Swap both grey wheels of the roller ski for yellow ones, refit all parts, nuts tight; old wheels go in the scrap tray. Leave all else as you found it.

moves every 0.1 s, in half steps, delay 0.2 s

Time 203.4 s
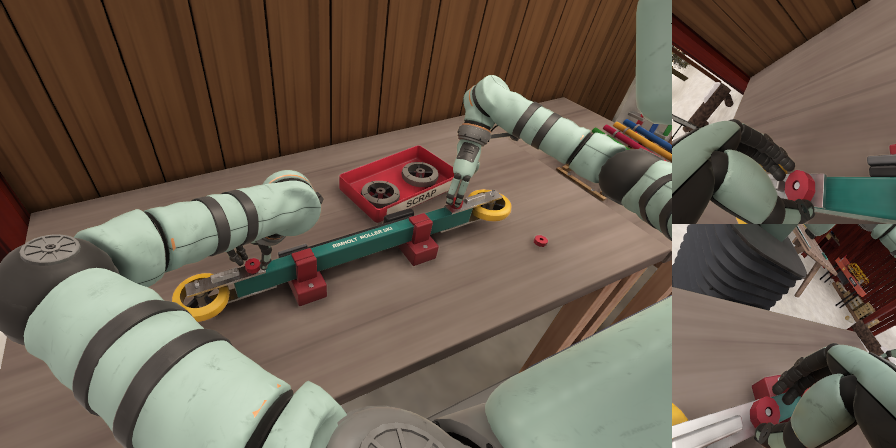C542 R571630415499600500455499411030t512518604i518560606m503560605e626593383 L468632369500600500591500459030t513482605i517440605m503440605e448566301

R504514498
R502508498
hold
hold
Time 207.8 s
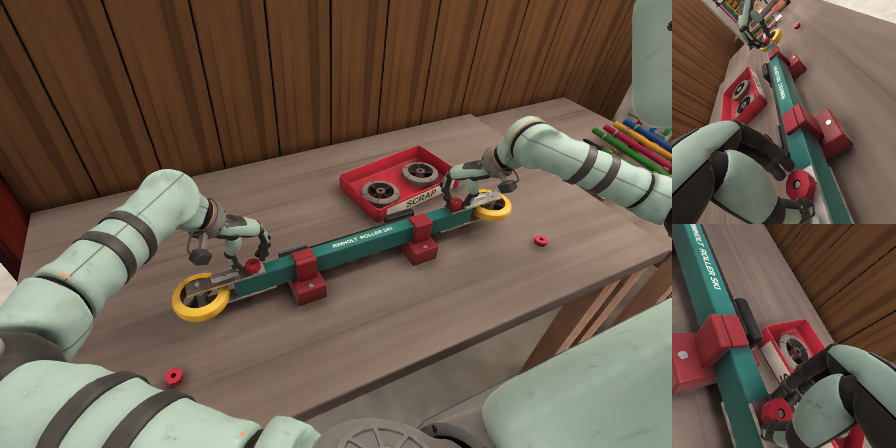C542 R570633415500600500420500560019t509523604i517552605m502556605e655605370 L468630369499600499438499421030t513482604i517439606m503440605e440574282

Rt508526490i494485494m501492497 L506496498502408500500
Rt506518494i493490496m501496498 L502496498502406498500
Rt506516495m501497499 L500496500502402500500
Rt506517494i496486495m501495498 L500496502502400502500
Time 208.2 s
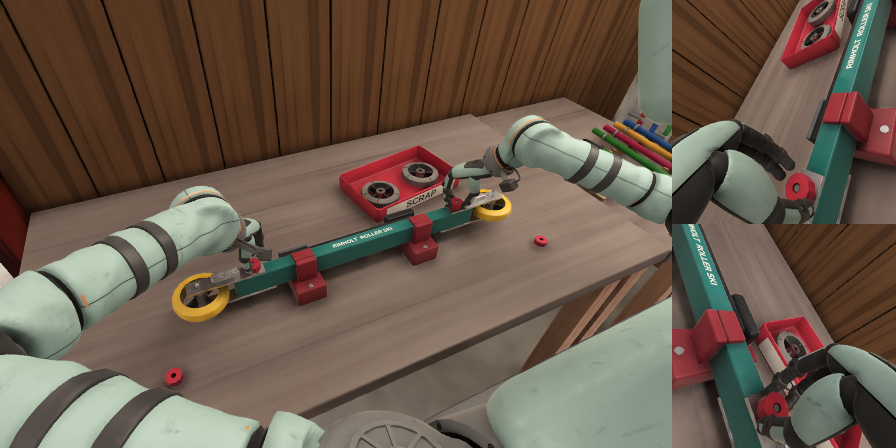C542 R571633415500600500420500560018t513524604i521553606m502554605e655605370 L469630369500600499506499400030t513482604i518439606m503440605e440567280

Rt507521492i496483493m501494497 L502498502500398502500
Rt507525490i496480492m501492497 L502504500500396500500
Rt508527489i497479491 L502508498500412502500
L502510498500454502500
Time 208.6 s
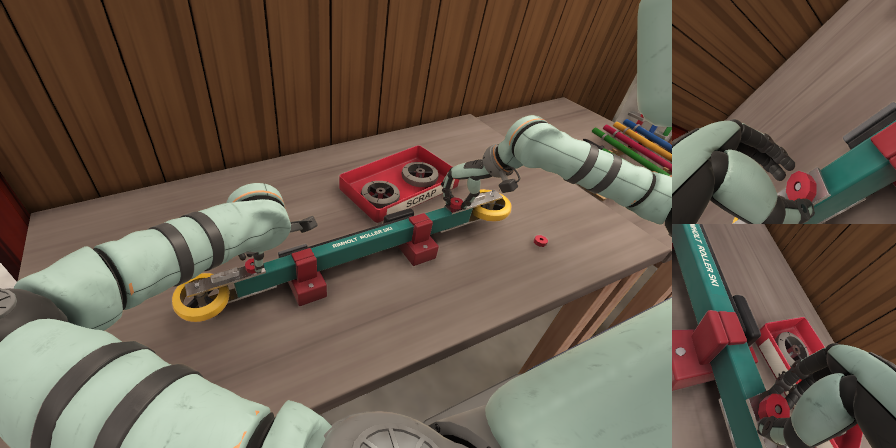C542 R571633415500600500420500560018t512523604i519554606m502555605e655605370 L468631369501600500574499432030t513482604i518439606m503440605e444568293

L502510498
L502504498498498500500
hold
hold
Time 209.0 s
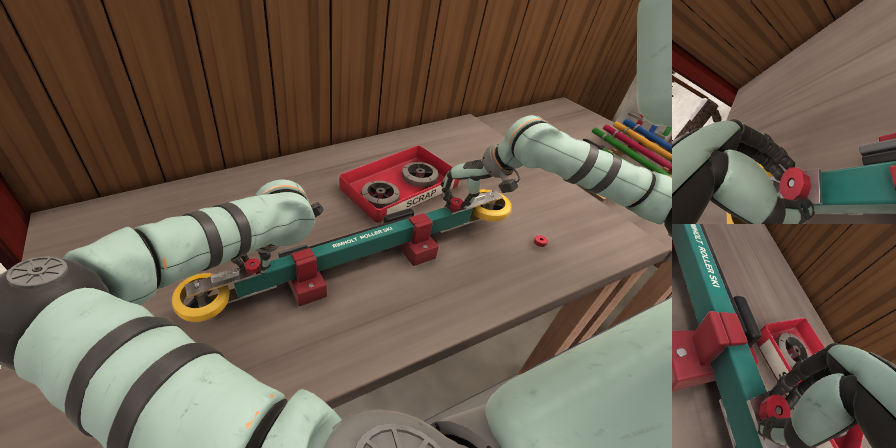C542 R570633415500600500420500560019t512523604i518554606m502555605e655605370 L468633369500600501586500449030t513482604i518439606m503440605e447569298

R504498500500540500500 L502498500500502500500t500499500i500503500m500501500
R504498502500572500500 L500498500500504500500t500496500i500506500m500505500
R504496502500554500500 L500498500500506500500t500496500i500506500
Rt511527488m502490496 L502496500500508502500t500496500i500507499m500505500
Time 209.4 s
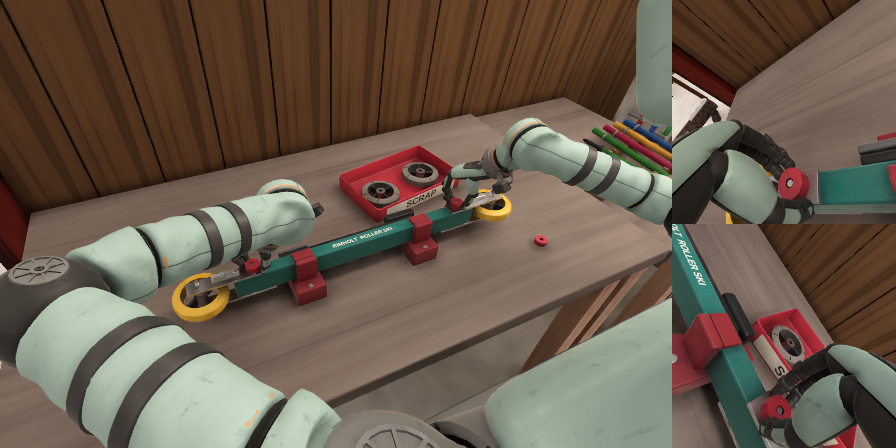C542 R570633415500600500438500578019t510524604i518553606m502556605e653605371 L468633369500600500585500448027t513481604i518442606m504441605e446569298

L504496500500512502500t500501500i500501499m500505500
L504496500500520500500t500494499i500506499m500501500
R508496503502504498500t514528488 L504496498500552498500t501483495i500513496m500503498e484500463
L504496498500578500500t502474491i499518494m500506497
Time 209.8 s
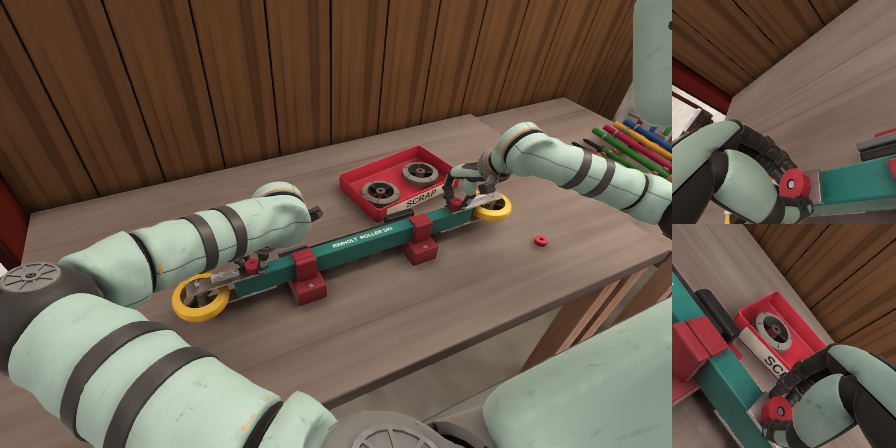C542 R570633415499600500444500583018t508524604i518552605m502556605e653605372 L468633369500600500579500439022t513480604i518444605m503446605e445570296

L504496498502558502500t501479493i499516494m500505497
L506496500502522500500t499478492i499519493m500505498
Lt497476491i500521492m501505498
Rt516528488 Lt497474490i500522492
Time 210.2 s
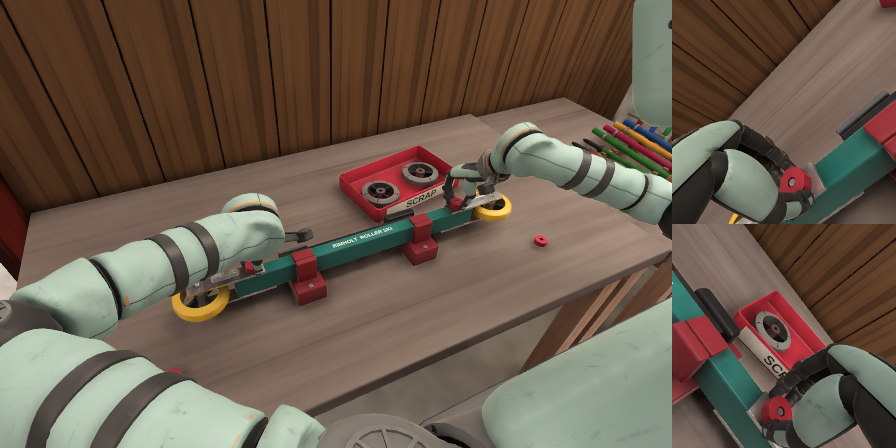C542 R570633415500600500445500583018t508523604i518552605m502556605e653605371 L468634369500600501551501414018t517477604i517444606m503448604e442570287

L506496500500508500500t496475490
L506496500498540500500
Rt509527488i498478490m502486495 L506496500500566500500i501522491
R512496501500502500500t494516493i499481492m502488496 L506494500502550500500t494475490
